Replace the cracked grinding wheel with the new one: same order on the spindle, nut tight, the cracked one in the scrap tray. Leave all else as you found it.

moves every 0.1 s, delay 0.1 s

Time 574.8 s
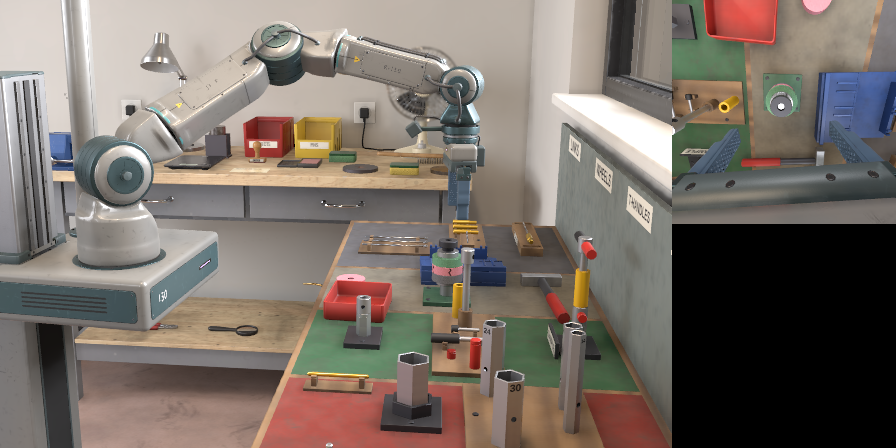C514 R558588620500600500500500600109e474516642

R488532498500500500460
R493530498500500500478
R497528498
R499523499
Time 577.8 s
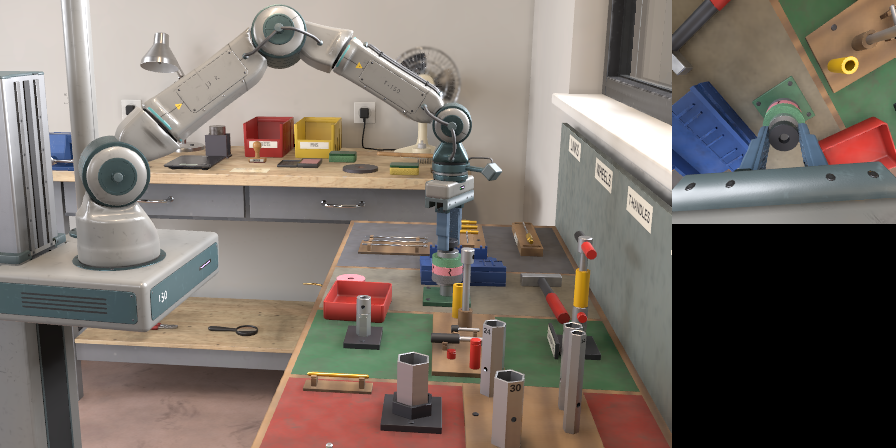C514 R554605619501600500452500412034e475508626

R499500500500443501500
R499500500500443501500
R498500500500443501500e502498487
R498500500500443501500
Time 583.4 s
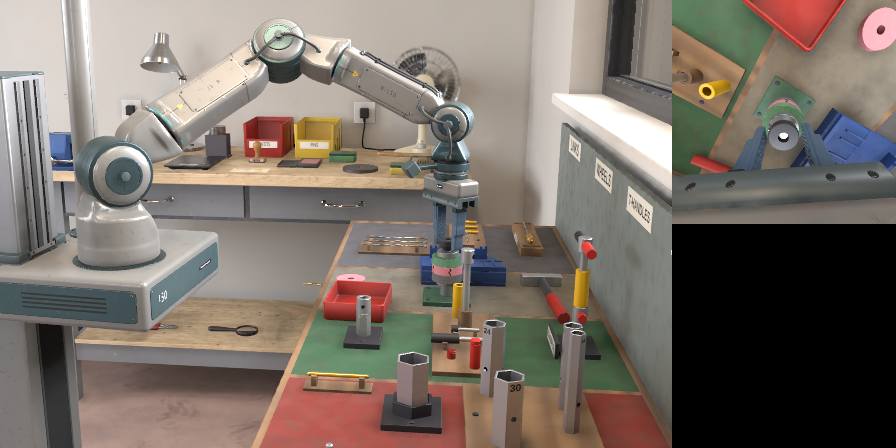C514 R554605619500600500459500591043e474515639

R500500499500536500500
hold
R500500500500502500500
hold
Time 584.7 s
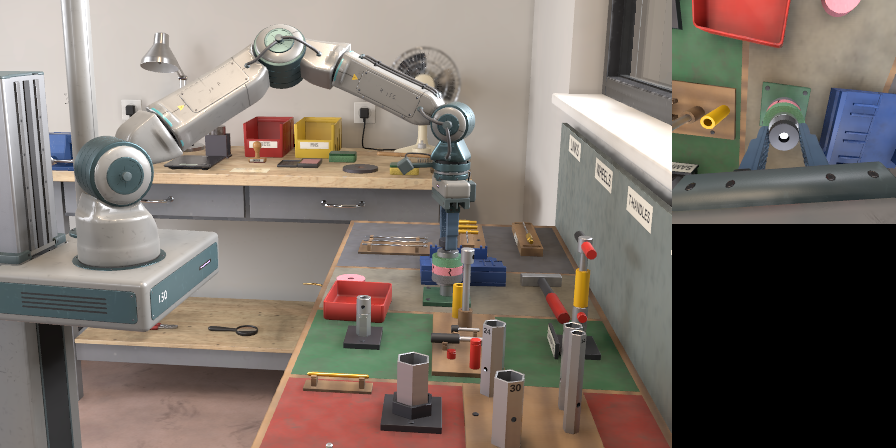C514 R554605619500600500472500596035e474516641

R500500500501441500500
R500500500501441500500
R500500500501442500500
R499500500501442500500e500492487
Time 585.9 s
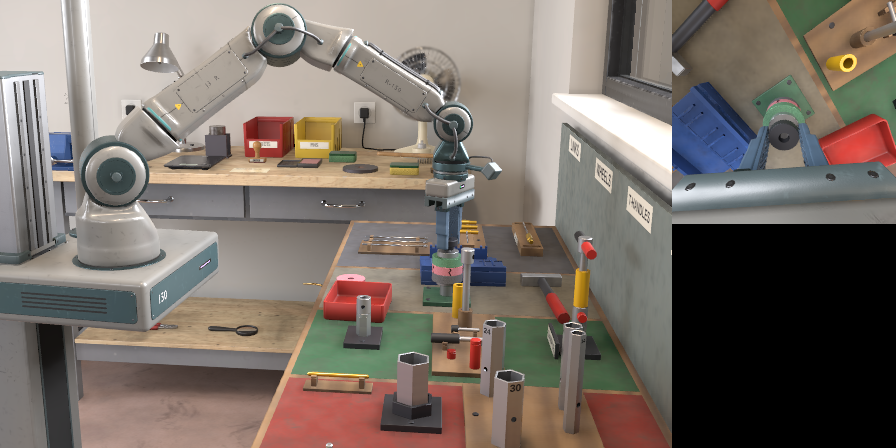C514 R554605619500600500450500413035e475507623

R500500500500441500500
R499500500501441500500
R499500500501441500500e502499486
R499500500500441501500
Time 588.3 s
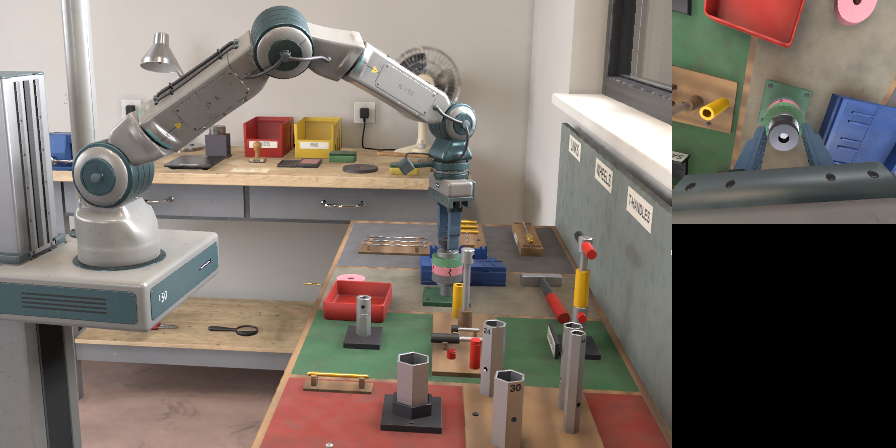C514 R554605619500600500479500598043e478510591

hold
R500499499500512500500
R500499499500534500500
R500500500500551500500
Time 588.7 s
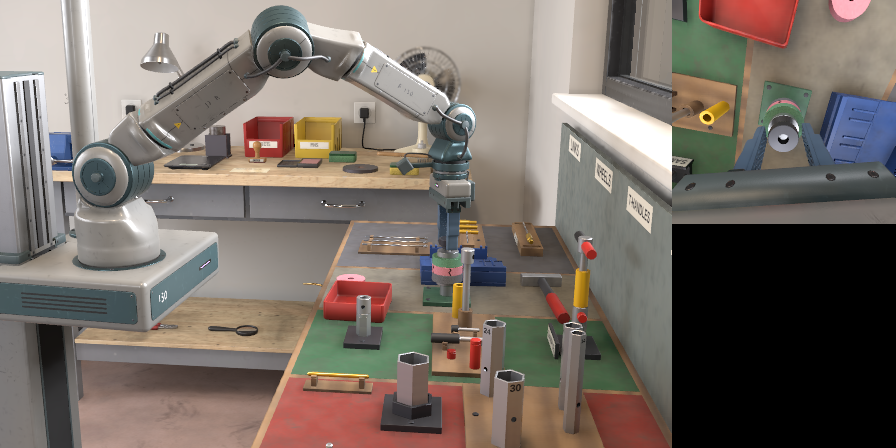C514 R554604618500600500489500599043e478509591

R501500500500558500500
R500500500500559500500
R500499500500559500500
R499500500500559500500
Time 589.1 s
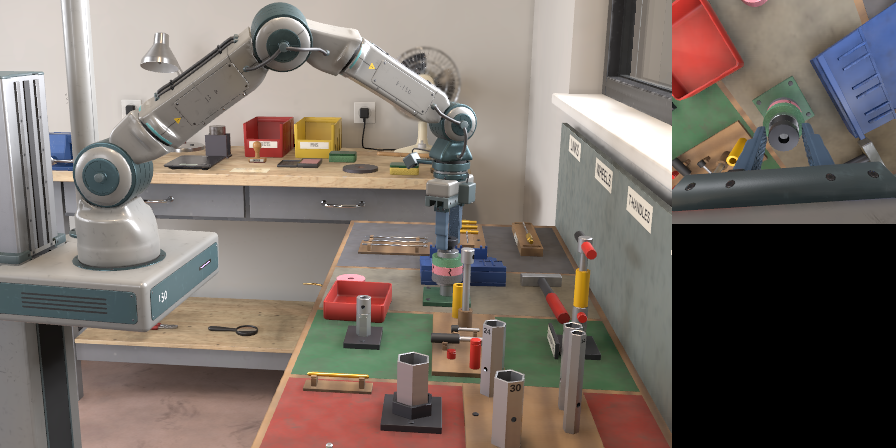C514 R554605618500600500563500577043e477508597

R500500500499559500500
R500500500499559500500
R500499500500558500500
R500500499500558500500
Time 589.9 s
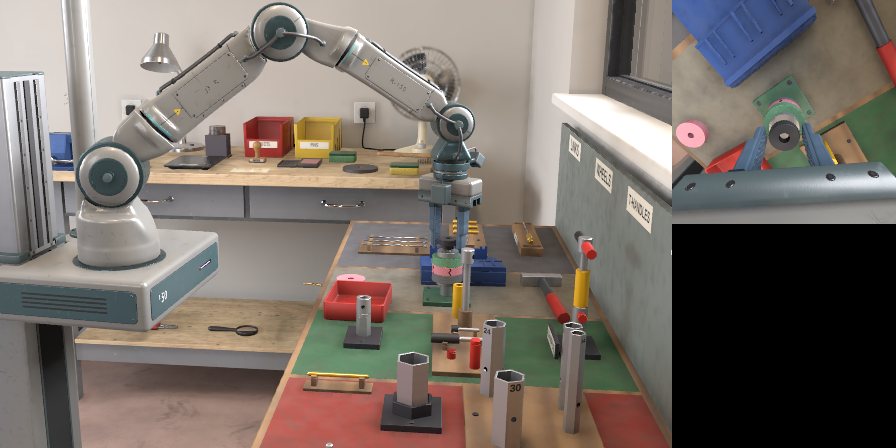C514 R554604619500600500574500432043e476506609

R500500500499558500500
R500500500500558500500
R499500499500559500500e499503519
R500500500500559500500
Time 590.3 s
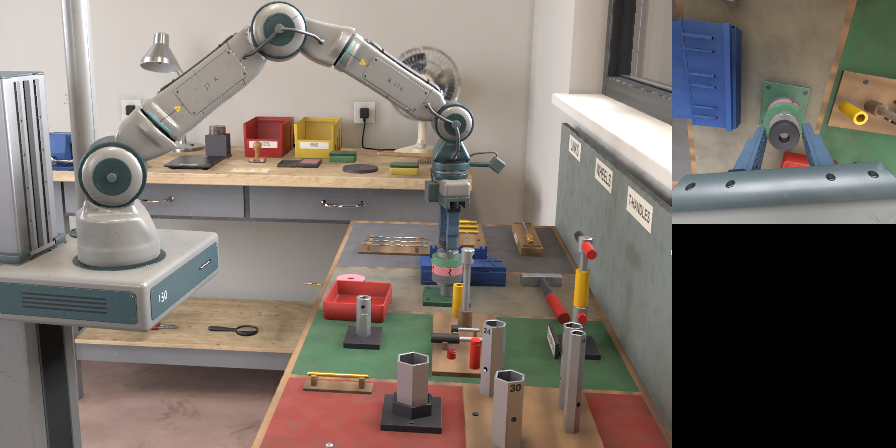C514 R554604619500600500502500400043e475506616

R500500501500558500500
R500500500500558500500
R500499499500559500500
R500499500500559500500
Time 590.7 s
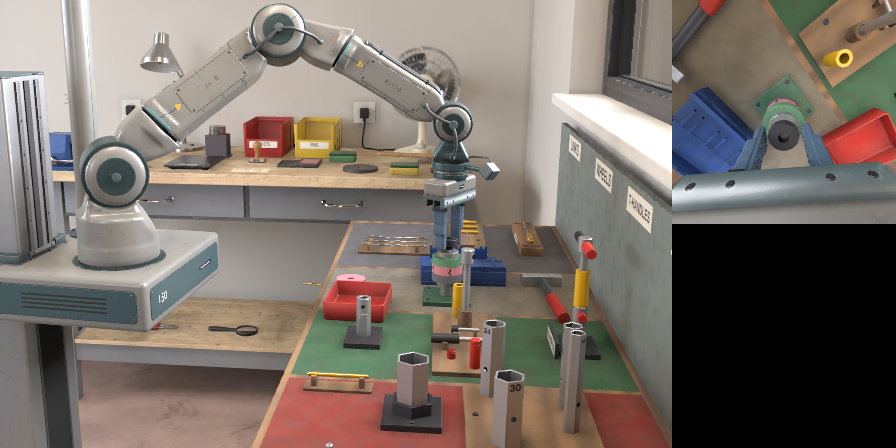C514 R554604618500600500429500430043e475507623

R500500500500559500500
R499501500500558500500
R500500500499558500500
R500500500499558500500e499509519
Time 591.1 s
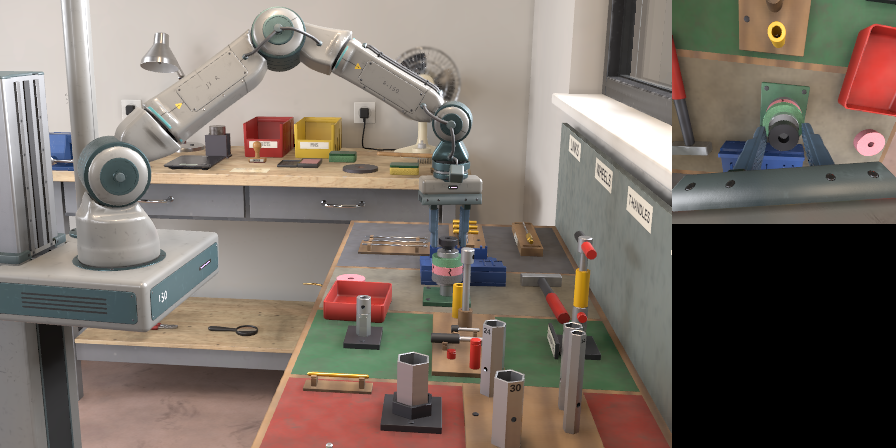C514 R554604619500600500400500503043e474509629

R500500500500559500500
R500500499500559500500
R500499499500559500500
R500500500500558500500
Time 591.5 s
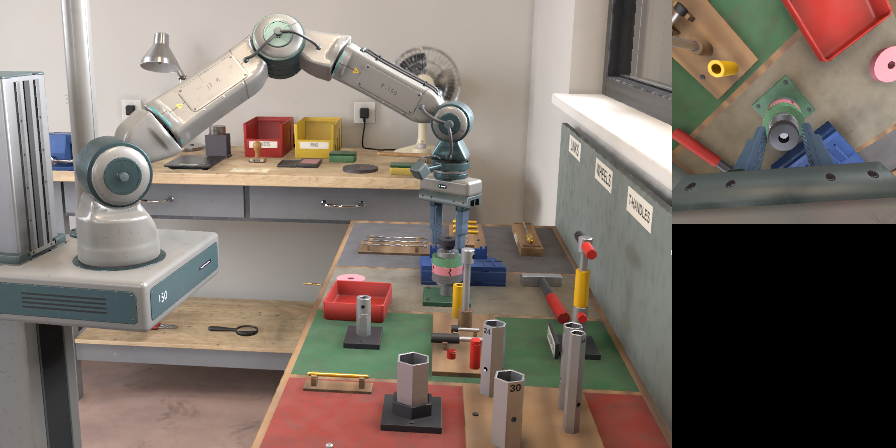C514 R554604619500600500434500575043e474513636

R500500500500558500500
R499500500500547500500
R500500500499525500500
hold
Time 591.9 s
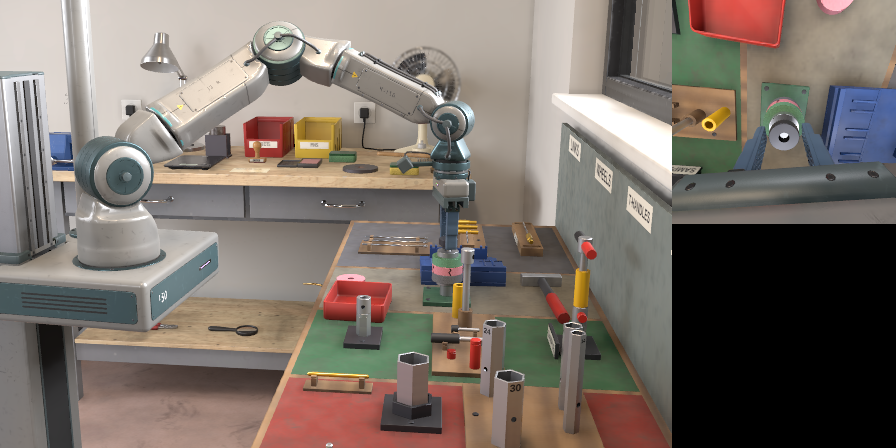C514 R554604619500600501499499600043e474516641

hold
R500499499500500500500
hold
R500500500500500500460
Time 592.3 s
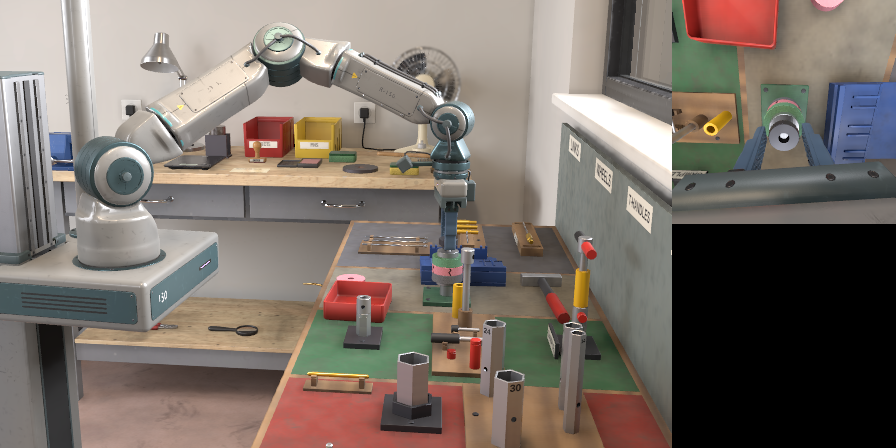C514 R554604619500600500501500600043e474517642

R500500500500500500460
R500500500500500500465
hold
R500500500500496500500
R500500500500477500500e500497497
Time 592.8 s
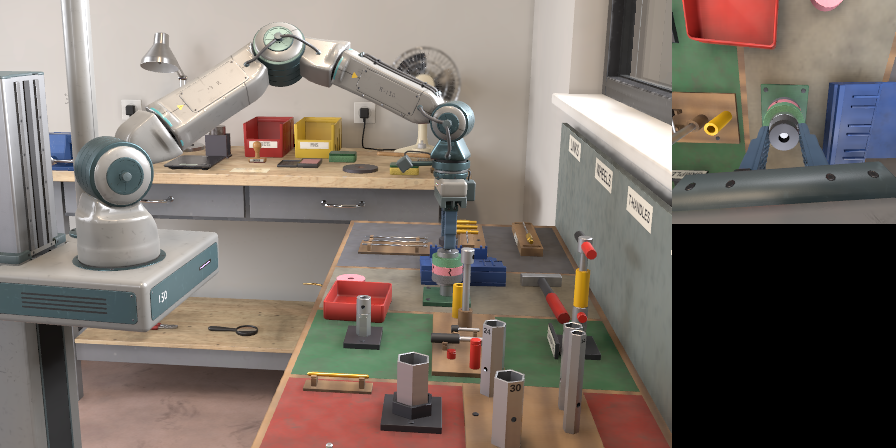C514 R554604619500600500500500600035e474517642

R500500500501456500500
R500500500501444500500
R500500500501442500500
R500500500500442500500
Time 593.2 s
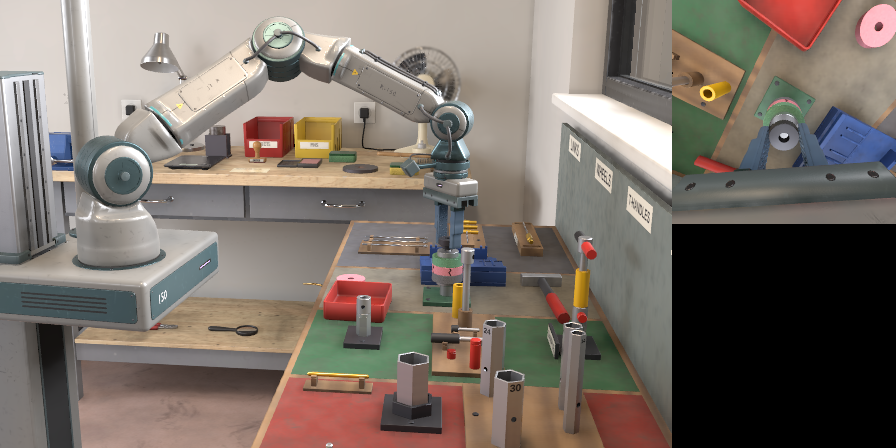C514 R554604619500600500445500583035e474514639

R500500500500441500500
R500500500501441501500e501494486
R500500500501441501500
R500500500500441501500
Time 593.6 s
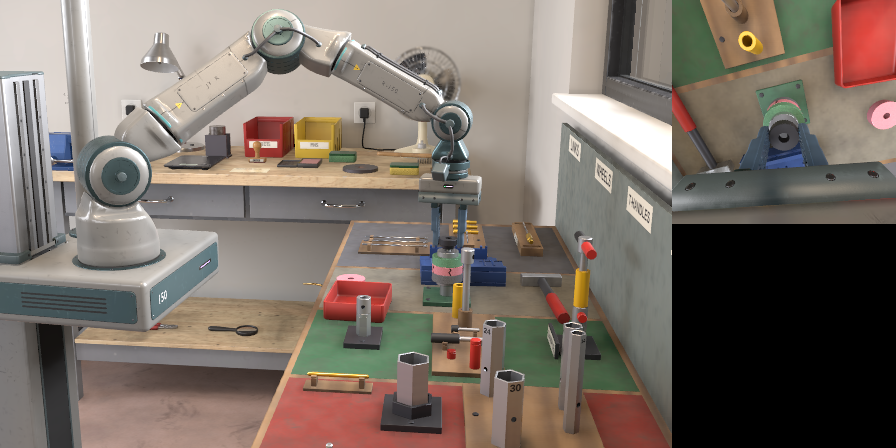C514 R554604619500600500401500517035e474511633

R500500500500441500500
R500500500501442500500
R499500500501442501500
R499500500500441501500
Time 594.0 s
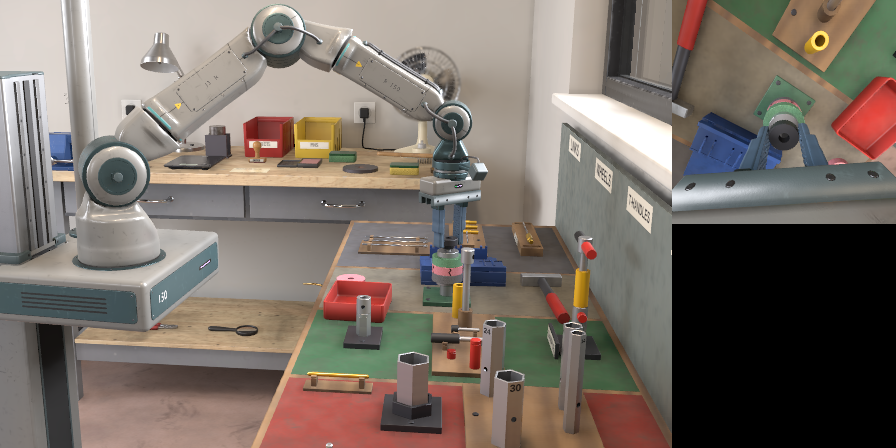C514 R554604619500600500426500433035e475508624

R499500500500441500500
R499500500500441500500
R499500500500441500500
R499500500501441501500
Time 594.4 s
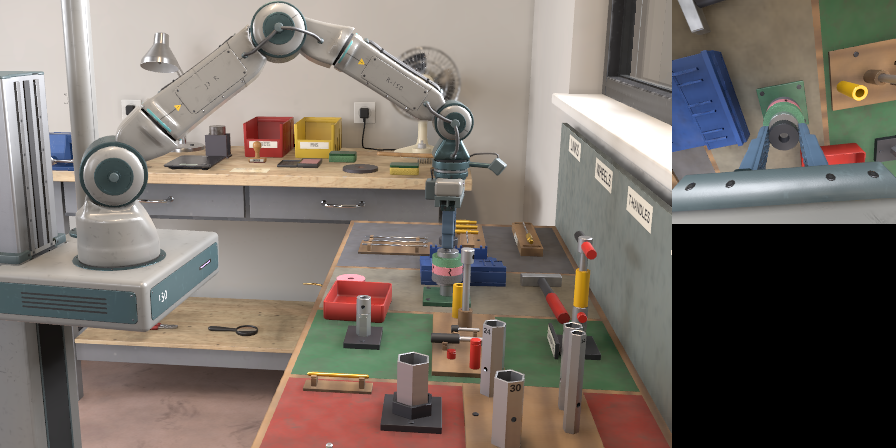C514 R554604619500600500488500401035e475506619

R500500500500442501500
R500500500500442500500e502500487
R500500500501441500500
R500500500501441500500
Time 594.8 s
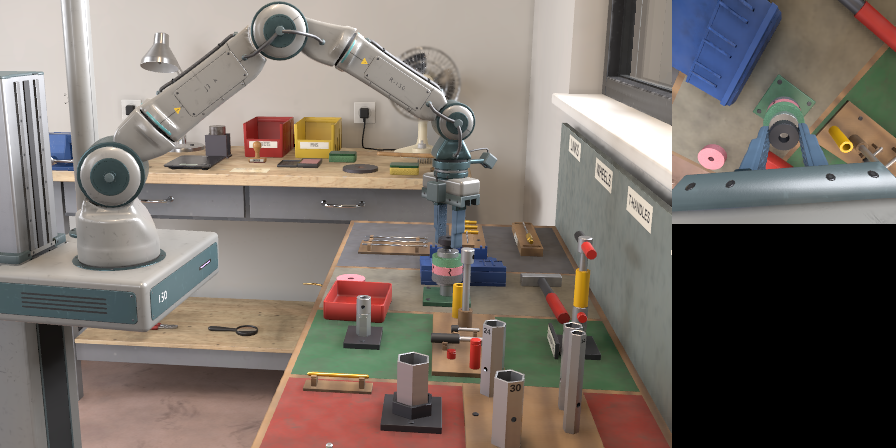C514 R554604619500600500572500430035e476506611

R500500500501441500500
R500500500500441500500
R500500500500441500500
R500500500500442501500
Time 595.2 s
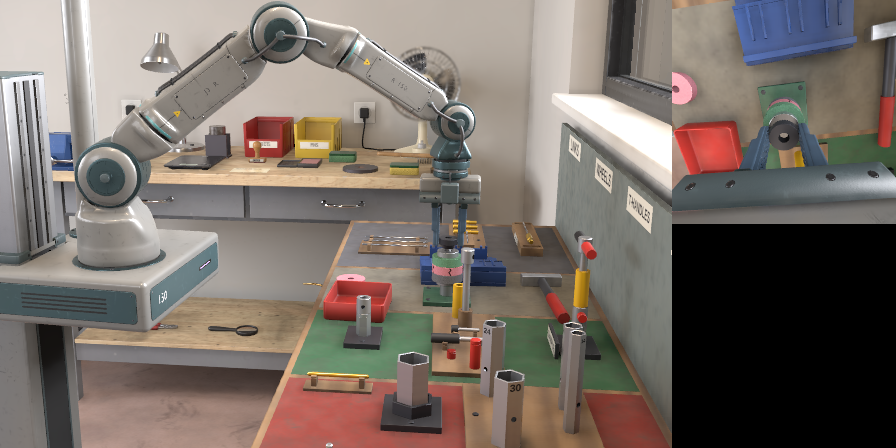C514 R554604619500600500600500504035e476506604

R500500500500442501500
R500500500501442501500
R500500500501441500500
R500500500500441500500
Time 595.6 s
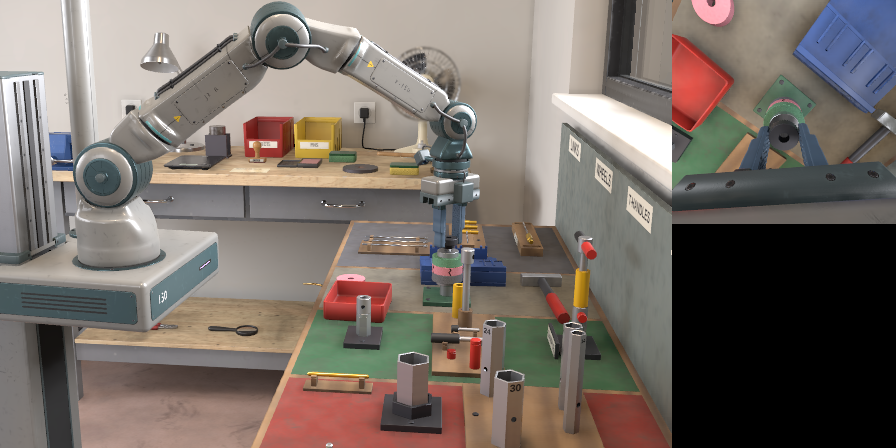C514 R554604618500600500573500568035e477507599

R500500500500441500500e502504487
R500500500501441500500
R500500500501445500500
R500500500501464500500
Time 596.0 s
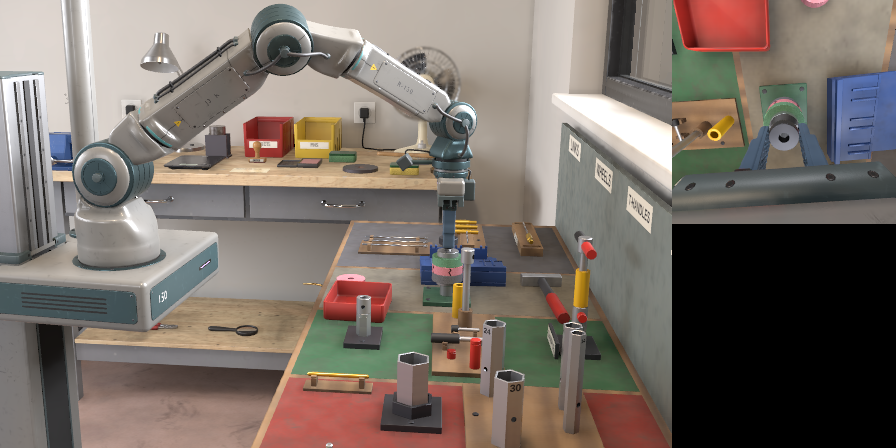C514 R554604618500600500501500600034e478509593

hold
hold
R500501500500500500500
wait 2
R500501500500500500510
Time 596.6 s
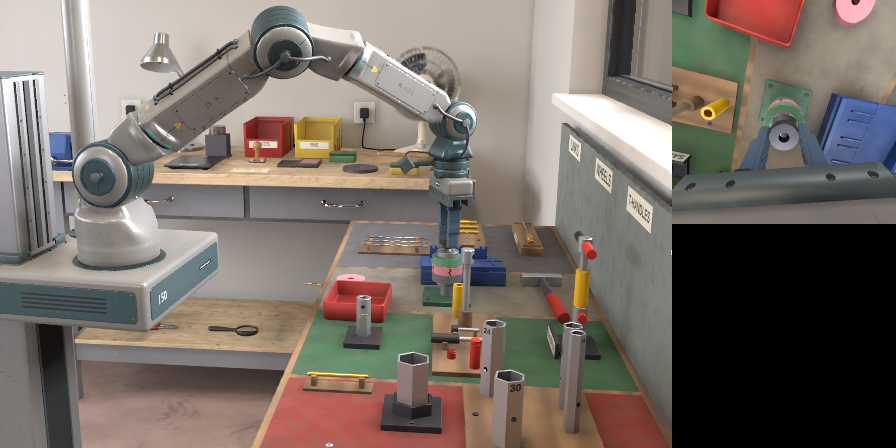C514 R554604618500600500479500598034e478510590

R500501500500500500509
hold
hold
R500499500500512500500
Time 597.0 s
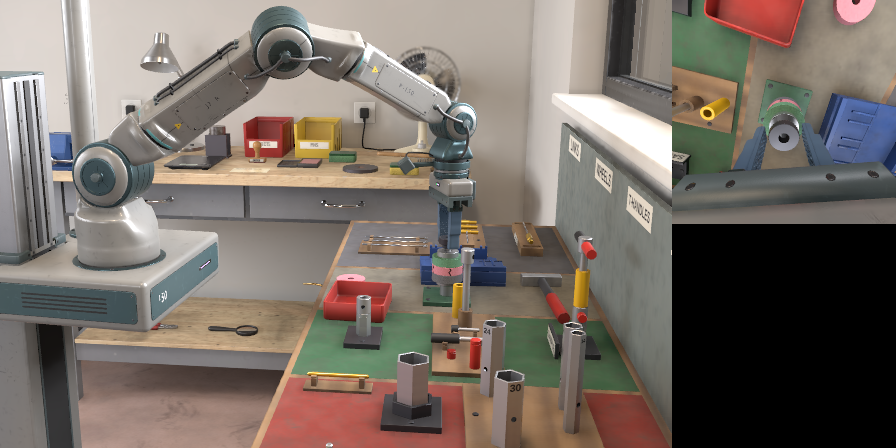C514 R554604618500600500479500598043e478510590

R500499500500534500500
R500499501500551500500
R500500500500558500500
R500500500500558500500
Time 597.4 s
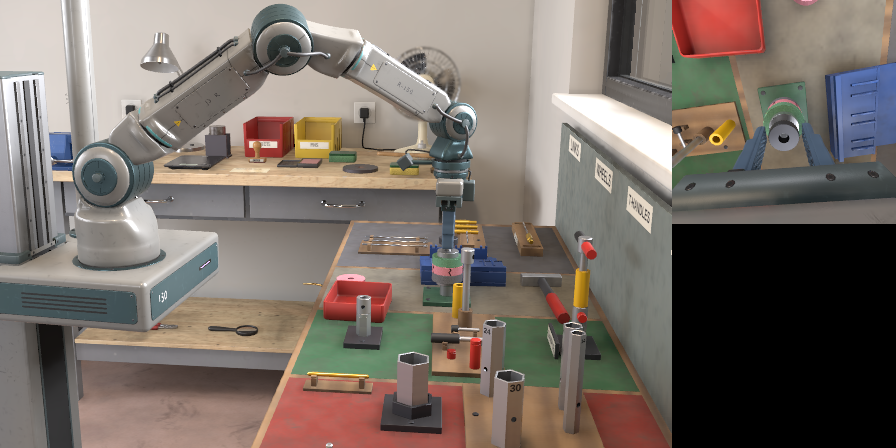C514 R554604619500600500537500593043e478508595

R500500500500559500500
R500500500499559500500
R500500500499559500500
R500499500499558500500
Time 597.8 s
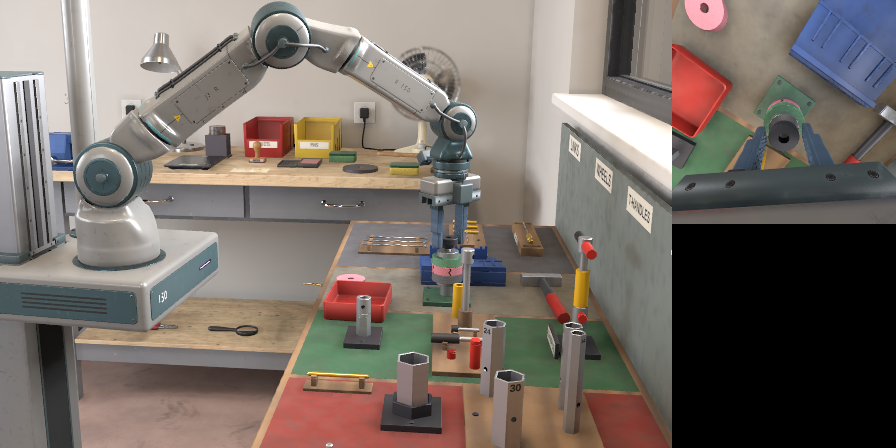C514 R554604619500600500589500546043e477507600

R500499500500558500500
R500500500500559500500
R500501499500559500500e498498520
R499500499499558500500
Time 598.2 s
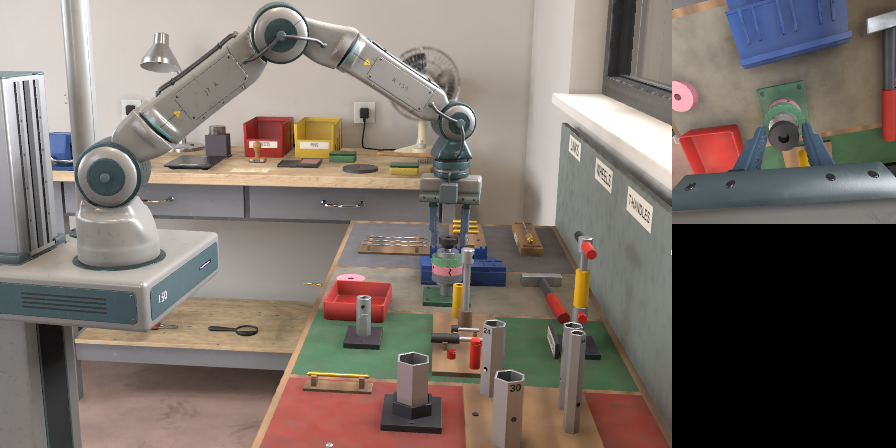C514 R554604618500600500591500458043e476506608

R499499500499558500500
R499500500500559500500
R500500500500559500500
R500500500500558500500
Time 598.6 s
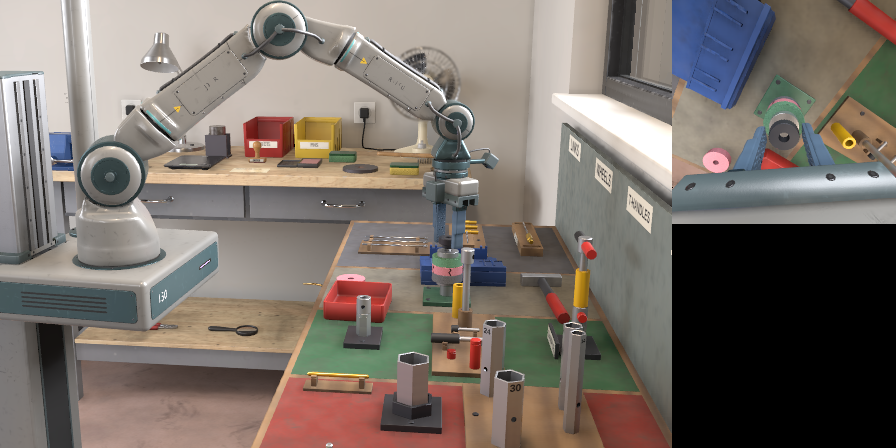C514 R554604618500600500541500409043e475505614

R500500500500558500500
R500500500500559500500
R500500500500559500500
R500500500499559500500
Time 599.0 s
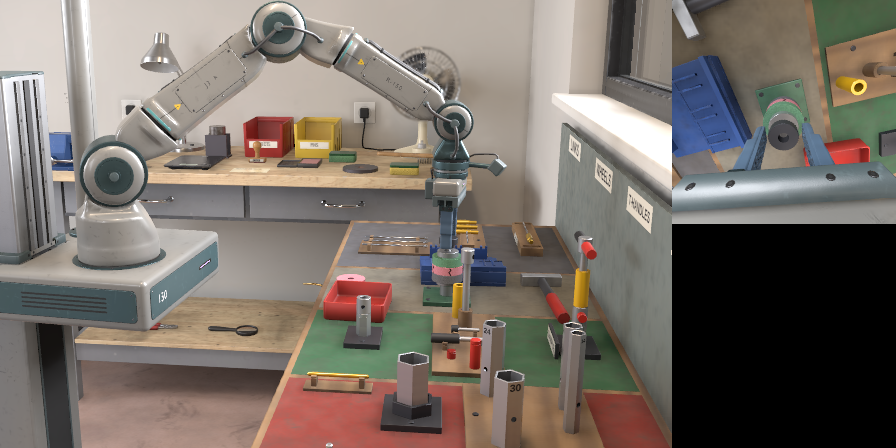C514 R554604619500600500462500407043e475506620

R500500500499558500500
R500500500500558500500
R500500500500559500500
R499500499500559500500
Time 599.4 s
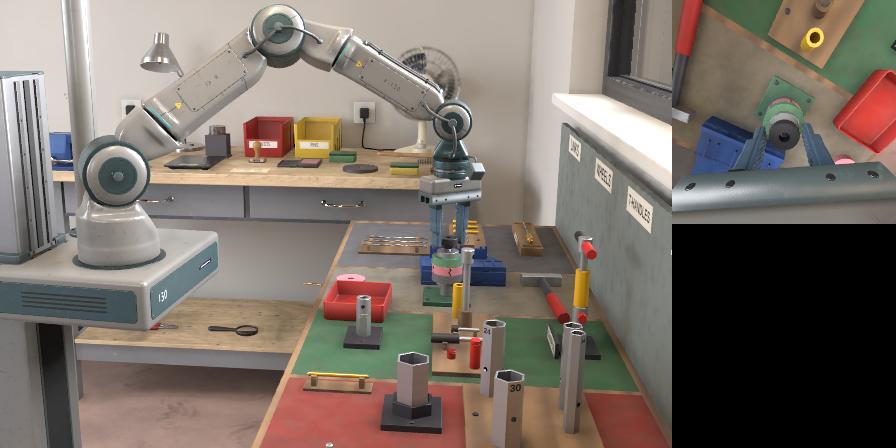C514 R554604619500600500404500474043e474509628

R500500500500558500500e499509519
R500500500500558500500
R500500500499559500500
R500499500499559500500
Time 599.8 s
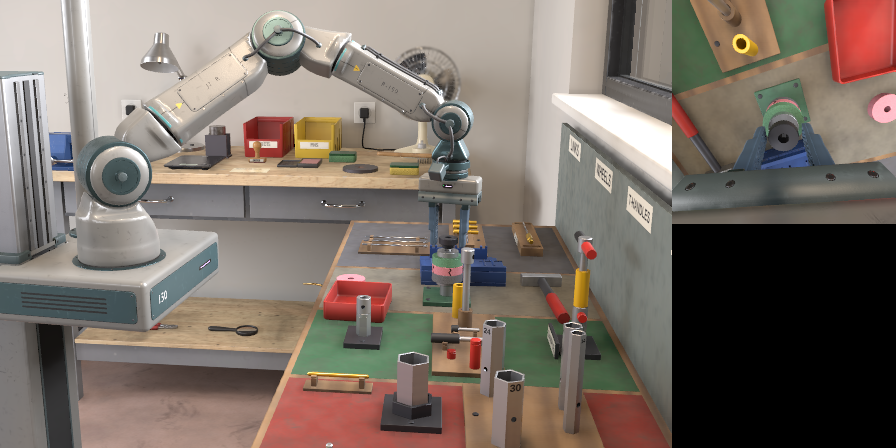C514 R554604619500600500410500543043e474511633

R499500499500559500500
R500500500500558500500
R500500500500558500500
R500500500500546500500
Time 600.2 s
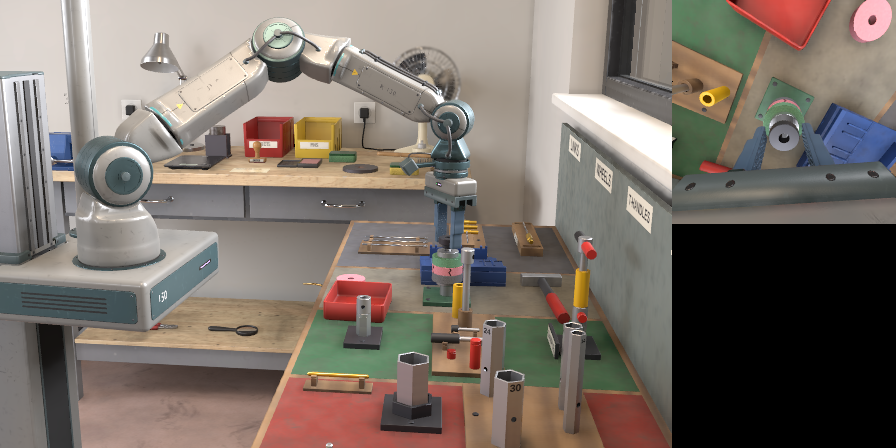C514 R554604619500600500478500598043e474516640

R500500500500525500500
hold
hold
hold
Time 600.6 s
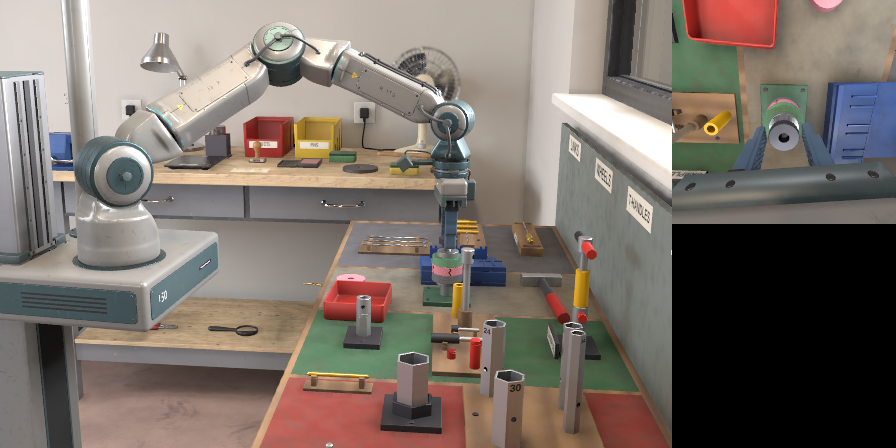C514 R554604619500600500500500600043e474517642

R500500500500500500460
R500500499500500500460
R500500500500500500465
hold
R500500500500488500500
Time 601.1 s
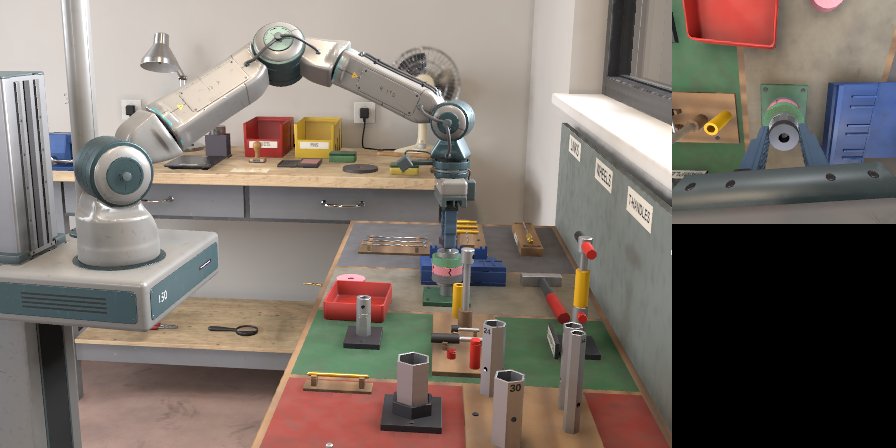C514 R554604619500600500500500600035e474517642

R500500500500466500500
R500500500500449500500
R500500500500442500500e500492489
R500500500500442500500
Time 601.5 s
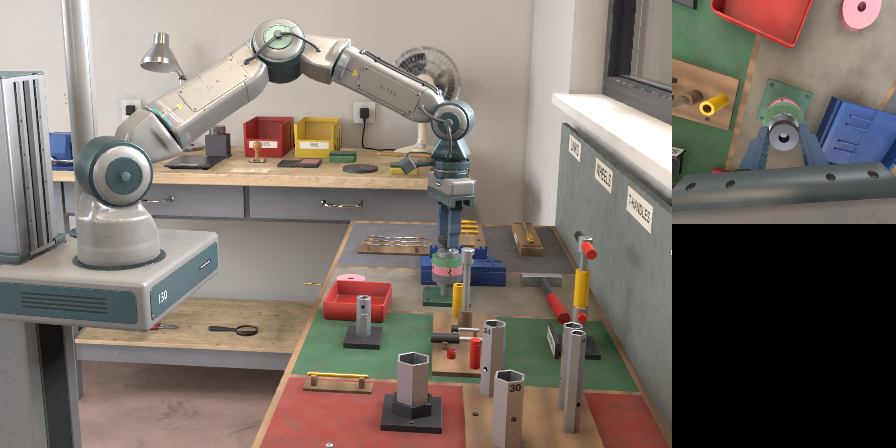C514 R554604619500600500462500593035e474515639

R500500500500441500500
R500500500501441500500
R500500500501441500500
R500500500501442500500
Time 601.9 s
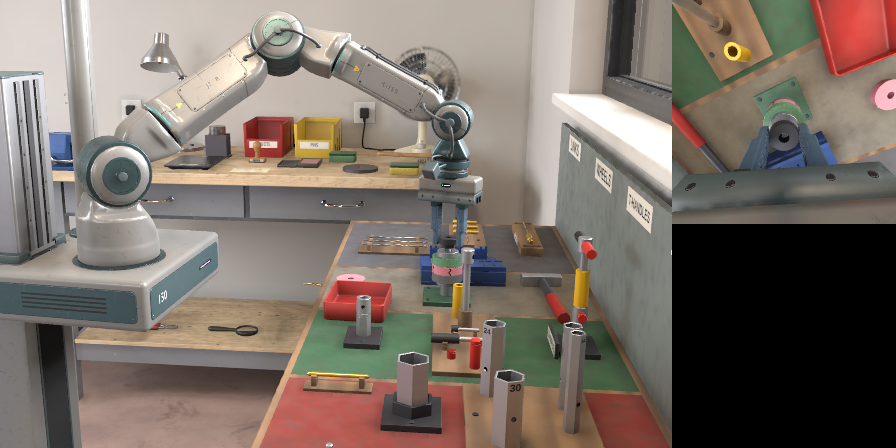C514 R554604619500600500404500527035e474510632

R500500500501441500500
R500500500501441500500
R500500500500441500500
R500500500500442500500
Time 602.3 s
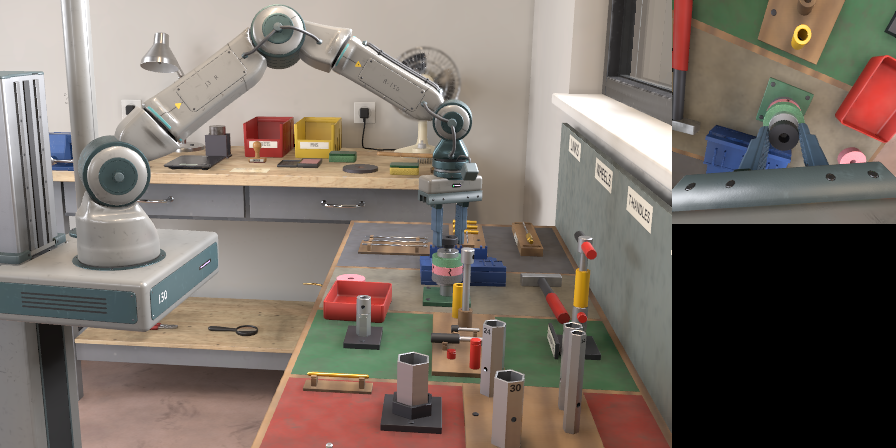C514 R554604619500600500410500457035e474508626

R500500500500442500500e501497487
R500500500500441501500
R499500500500441501500
R499500500501441501500
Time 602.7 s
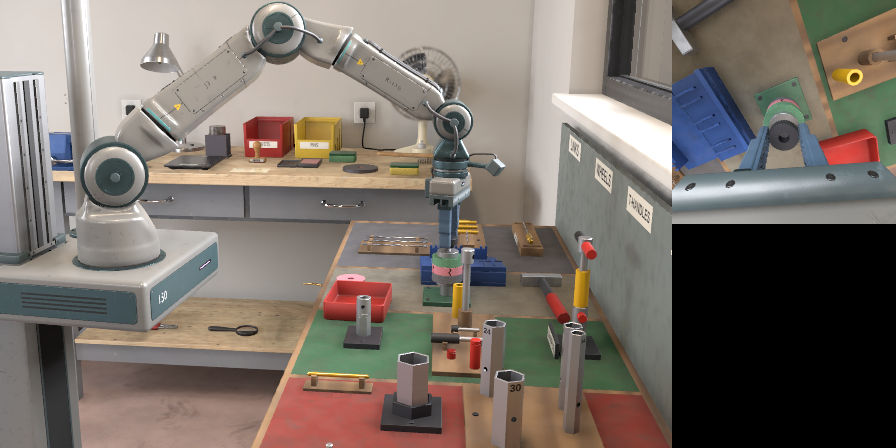C514 R554604619500600500468500405035e475507621

R500500500501441500500
R500500500501441500500
R500500500501442500500
R500500500500442500500
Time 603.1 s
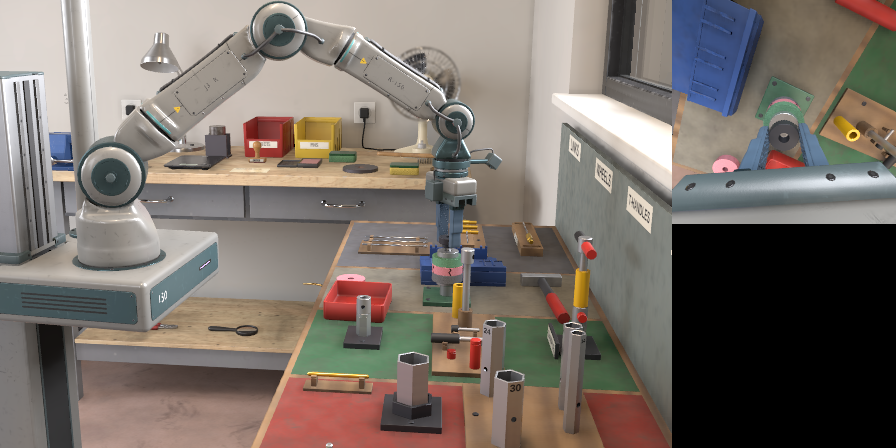C514 R554604619500600500548500412035e475506614

R500500500501441500500
R500500500501441501500
R500500500500441501500
R500500500500442501500e502501487
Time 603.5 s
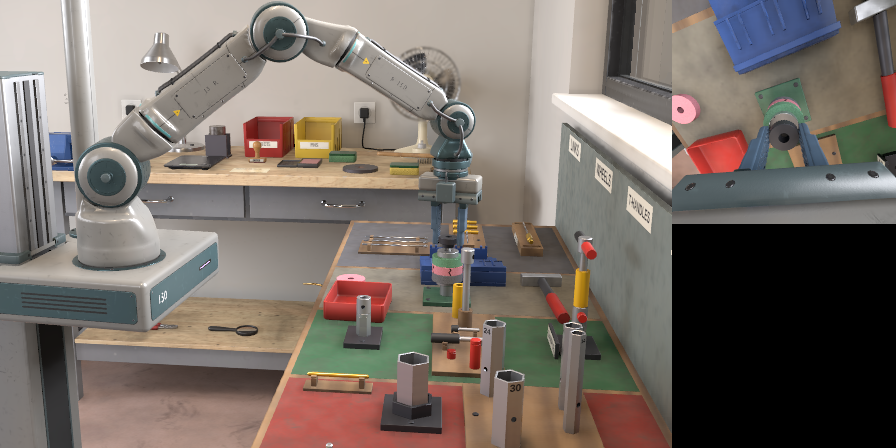C514 R554603619500600500597500474035e476506607

R500500500501442500500
R500500500501441501500
R500500500501441501500
R500500500500441500500
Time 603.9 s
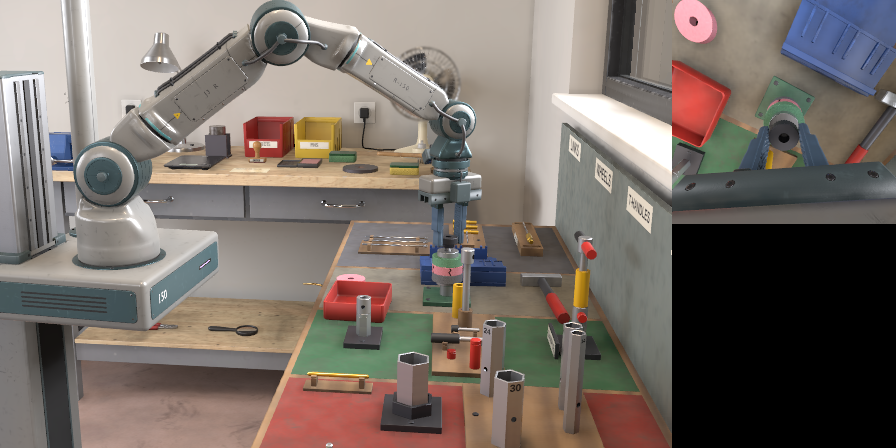C514 R554603618500600500580500561035e477507599

R500500500500441500500
R500500500501441500500
R500500500501442500500
R500499500500454500500
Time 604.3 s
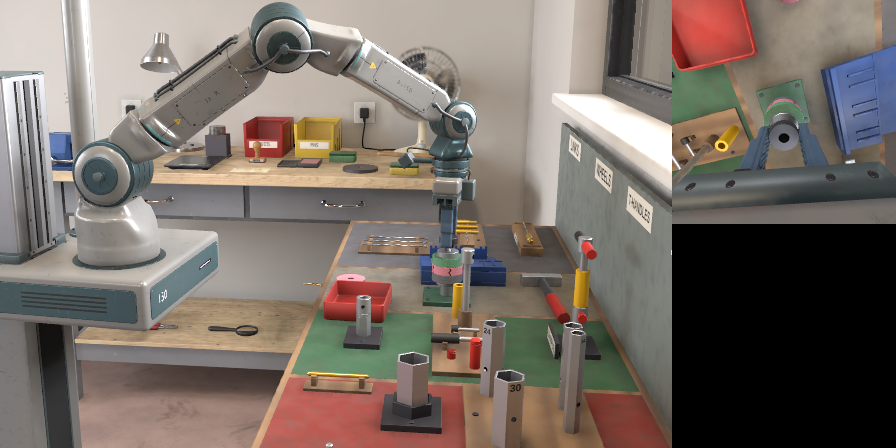C514 R554603618500600500521500598035e478508594

R500497500500475500500
R500496501
hold
hold
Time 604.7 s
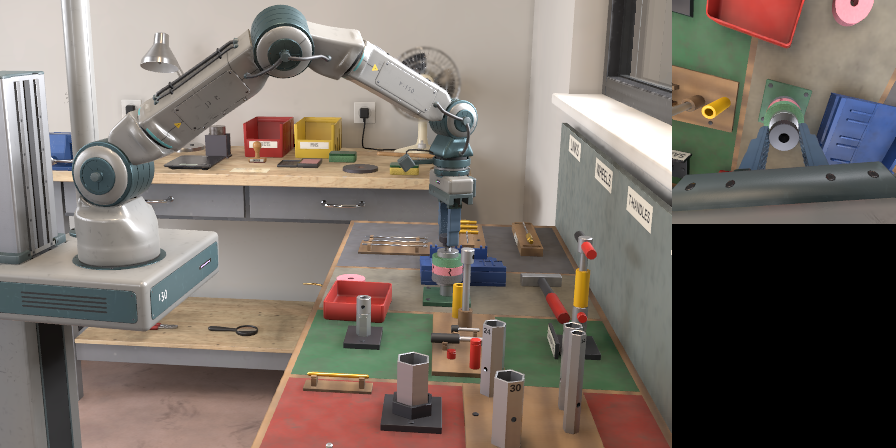C514 R554603618500600500479500598035e478509590

hold
R500494500
R500488500
R500484500
R499485501500502500500
